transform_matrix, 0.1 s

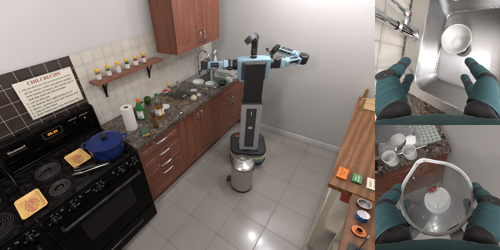R 428 -167 1167, 50 43 -75, 64 -77 -1, 112, tips 19 -67 128, 19 67 129, -19 60 133, -19 -62 132. L 509 562 1026, 55 21 -81, -28 -87 -41, 98, tips 19 58 131, 19 -57 131, -19 -57 131, -19 57 131. Base. Camera -2146 229 1984, 81 20 -56, 18 -98 -10
right matrix: 0.580 0.642 0.502 0.428 0.479 -0.767 0.427 -0.167 0.659 -0.007 -0.752 1.167; gripper: 0.112; thumb: 0.019 -0.067 0.128; index: 0.019 0.067 0.129; middle: -0.019 0.060 0.133; ring: -0.019 -0.062 0.132
left matrix: 0.786 -0.279 0.552 0.509 -0.453 -0.867 0.207 0.562 0.421 -0.412 -0.808 1.026; gripper: 0.098; thumb: 0.019 0.058 0.131; index: 0.019 -0.057 0.131; middle: -0.019 -0.057 0.131; ring: -0.019 0.057 0.131
base: 0.000 0.000 0.000

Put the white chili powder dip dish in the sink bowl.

right gripper: 0.102; thumb: 0.018 -0.048 0.133; index: 0.020 0.037 0.134; middle: -0.017 0.001 0.129; ring: -0.017 -0.001 0.129
left matrix: 0.899 0.143 0.413 0.440 0.020 -0.957 0.289 0.612 0.437 -0.252 -0.863 1.045; gripper: 0.100; index: 0.019 -0.059 0.131; middle: -0.019 -0.058 0.131; ring: -0.019 0.058 0.131
